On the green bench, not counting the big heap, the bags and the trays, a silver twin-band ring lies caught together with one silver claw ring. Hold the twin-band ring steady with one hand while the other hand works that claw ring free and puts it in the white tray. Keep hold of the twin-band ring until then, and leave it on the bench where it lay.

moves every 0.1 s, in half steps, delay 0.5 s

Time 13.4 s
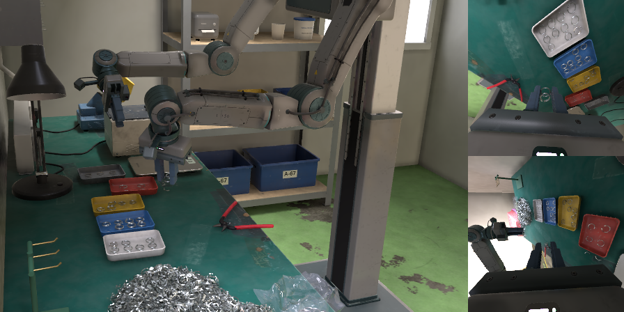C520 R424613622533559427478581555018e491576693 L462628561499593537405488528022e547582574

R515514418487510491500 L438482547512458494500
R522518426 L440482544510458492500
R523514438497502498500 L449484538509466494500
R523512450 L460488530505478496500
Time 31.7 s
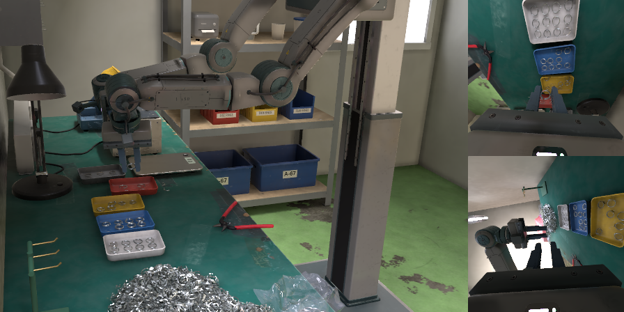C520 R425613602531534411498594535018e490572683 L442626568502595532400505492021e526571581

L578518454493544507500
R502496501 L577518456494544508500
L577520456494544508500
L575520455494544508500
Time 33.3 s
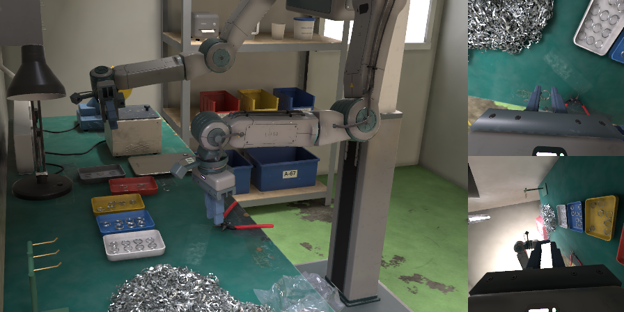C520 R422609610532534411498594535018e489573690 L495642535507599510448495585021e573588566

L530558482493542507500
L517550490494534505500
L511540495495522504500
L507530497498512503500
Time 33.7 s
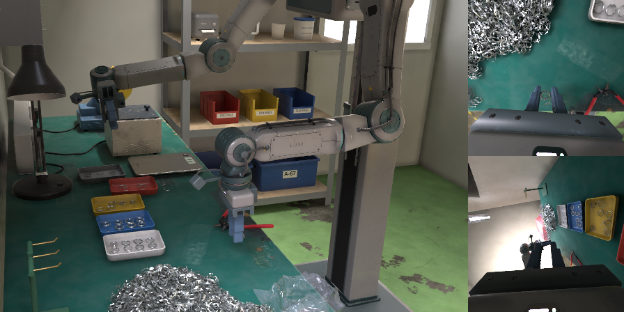C520 R422609610532534411498594535018e489573690 L506650528504600505473496596021e586588562

L506522499
L504516501
L503510499
L503506499
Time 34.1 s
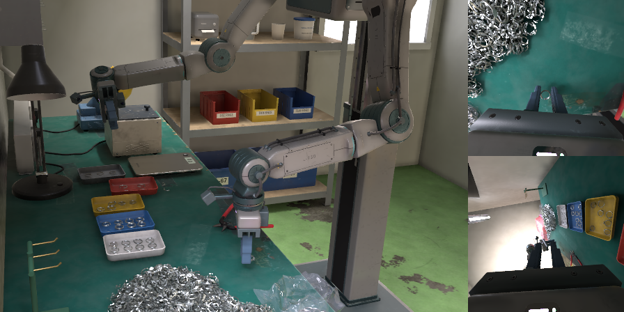C520 R422609610532534411498594535018e489573690 L511661524501600501497499600021e591588562

L500504500
L502500501
hold
hold
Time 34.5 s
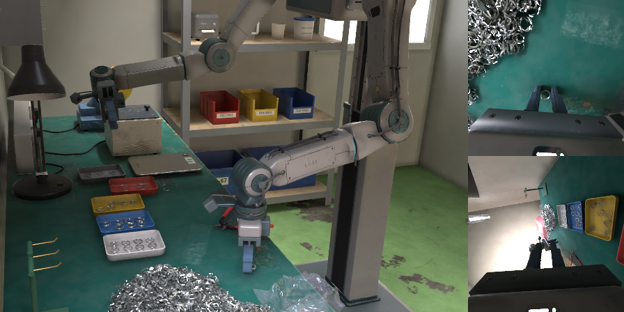C520 R422609610532534411498594535018e489573690 L512665524500600501501499600021e591588563

L502496501500500500515
hold
hold
hold
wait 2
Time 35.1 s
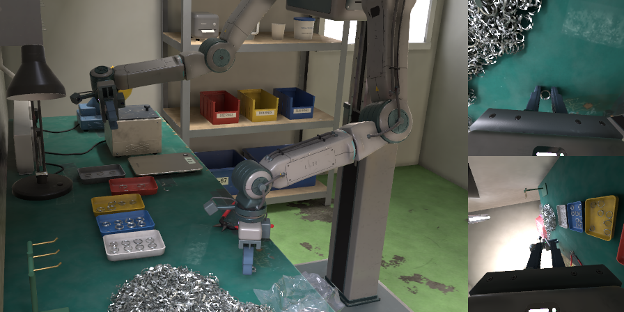C520 R422609610532534411498594535018e489573690 L512666523500600501500499600021e591588563

L501494503
L501486503
L502474501
L502458501
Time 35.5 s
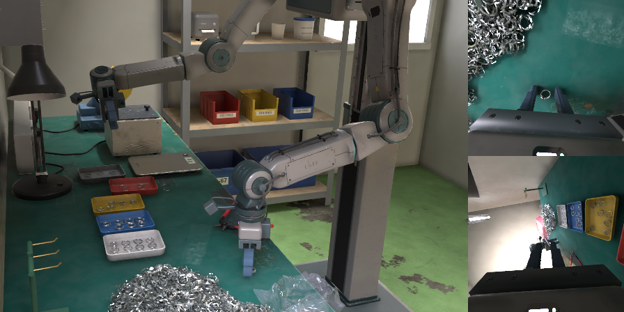C520 R422609610532534411498594535018e489573690 L512666523500600501500499600036e591588563

L502446501
L502436501
L502432501
L502432501
L501432503
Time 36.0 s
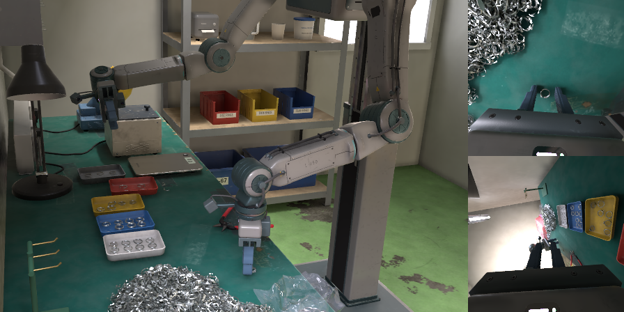C520 R422609610532534411498594535018e489573690 L512664524500600501500499600036e591588562

L502430501
L502438501
L501450503
L501468503
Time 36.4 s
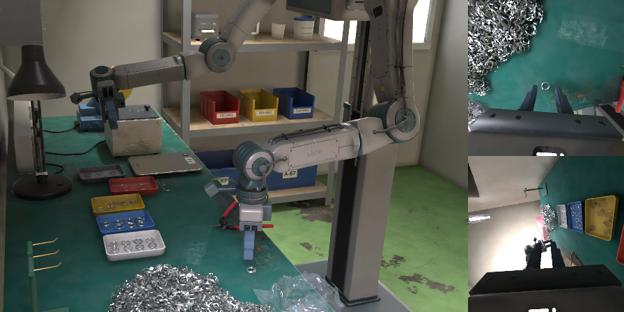C520 R422609610532534411498594535018e489573690 L512654523500600500500500600036e594587560

L500482500
hold
hold
hold
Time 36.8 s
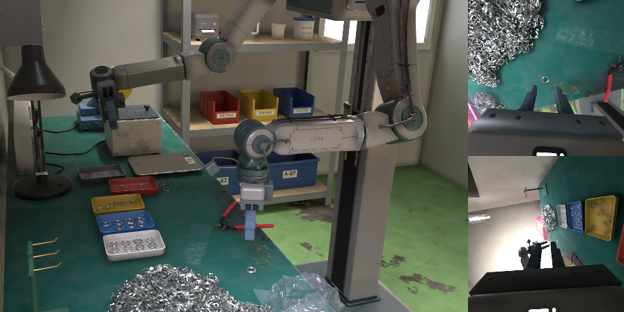C520 R422609610532534411498594535018e489573690 L512642523500600500500500600036e597585556

hold
hold
L501498503
hold
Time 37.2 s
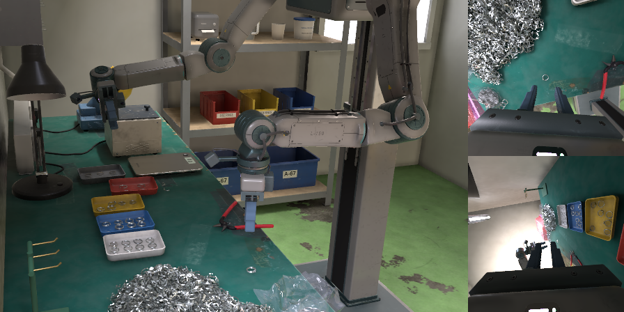C520 R422609610532534411498594535018e489573690 L512639523500600501500499600036e597584555

hold
L501496503
hold
hold
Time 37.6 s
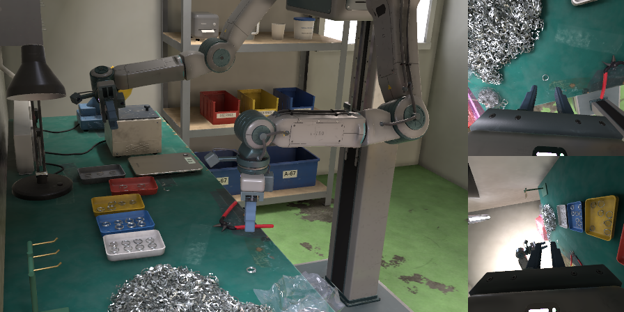C520 R422609610532534411498594535018e489573690 L512639523500600501500499600036e597584555

hold
hold
hold
hold
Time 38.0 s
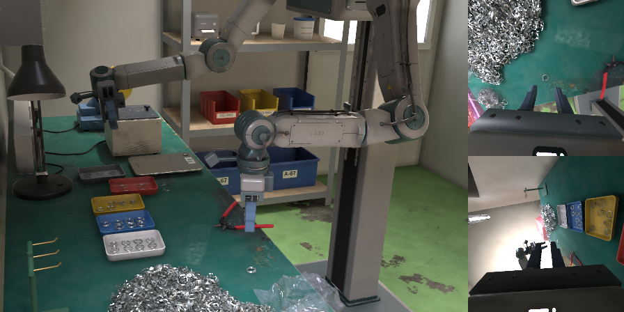C520 R422609610532534411498594535018e489573690 L512639523500600501500499600036e597585555

done
